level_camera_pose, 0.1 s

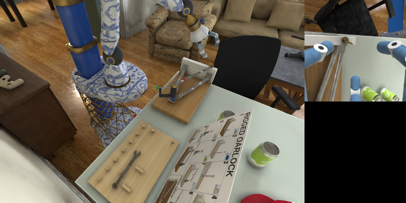R 308 414 761, 63 77 1, 45 -35 -82, 75, tips 0 -45 146, 39 23 146, -39 23 146. Base. Camera 1407, 1 74 67, 100 -2 0
R577603440563577501545465418075t500500500i500500500m500500500 B500500500

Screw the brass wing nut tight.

done
